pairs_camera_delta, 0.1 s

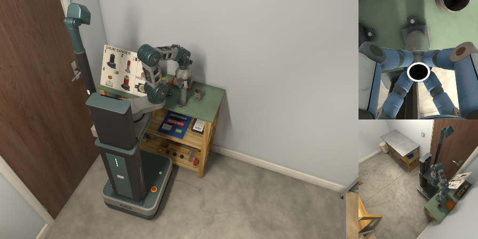R 31 -231 1895, 3 64 77, 23 74 -63, 24, tips 0 -22 156, 22 0 156, 0 21 156, -21 0 155. Base. Camera 1449, 3 -65 -76

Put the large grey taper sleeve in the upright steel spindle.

position x=+0 y=+1 z=+1 rotation rx=+0.1 ry=+0.0 rz=+0.0 grip=-15 thumb thumb_x=+0 thumb_y=+12 thumb_z=-6 index index_x=-23 index_y=+0 index_z=-14 middle middle_x=+0 middle_y=-23 middle_z=-14 ring ring_x=+22 ring_y=+0 ring_z=-13 | base forward=+0 left=+0 turn_left=+0.0
